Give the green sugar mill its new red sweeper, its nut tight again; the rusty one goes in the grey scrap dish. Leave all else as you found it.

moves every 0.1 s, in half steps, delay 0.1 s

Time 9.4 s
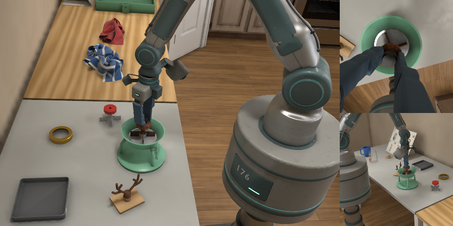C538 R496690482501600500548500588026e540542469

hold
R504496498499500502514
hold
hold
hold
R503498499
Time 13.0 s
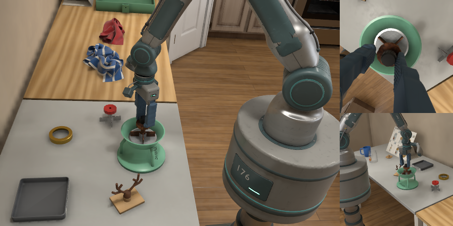C538 R493690482500600500447500585041e539543469

hold
R503498499
hold
R501498498498484499500
R499498497498456499500
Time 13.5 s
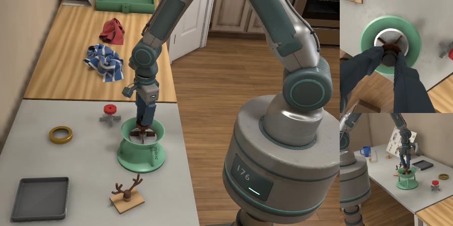C538 R493690481500600501451499587026e539543468

R497498493498422499500
R497498491498396499500
R497498486500384500500
R500498486500380500500
R503498485498378499500
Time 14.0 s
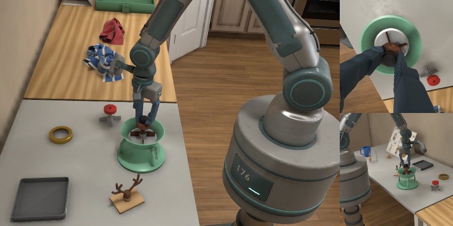C538 R491690480500600501407499536026e538543467

R505498484501378498500
R507498485501378498500
R510498488499378497500
R512498489499378497500
R515498491499378497500
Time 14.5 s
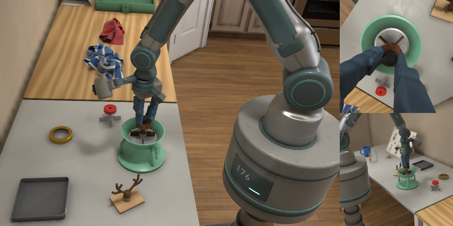C538 R492690476499600501424500435026e538543465

R516498494501378498500
R517498496501378498500
R517498499501378498500
R515498503504378498500
R516498505504378498500
